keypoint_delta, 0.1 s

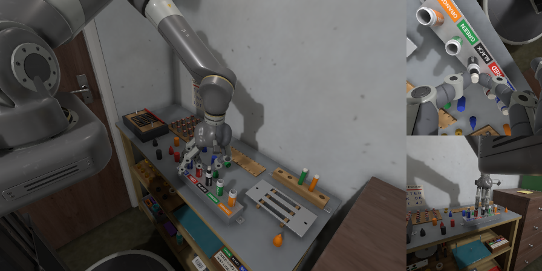R 30 457 503, -4 100 0, -100 -4 0, 7, tips 0 -16 174, 30 94 176, 0 15 177, -30 95 176. Base. Camera 584, 1 55 83, 100 -2 0

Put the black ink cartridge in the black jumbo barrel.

R499516501493500499507500499t500529484i500500500m500455471r500500500 B500500500
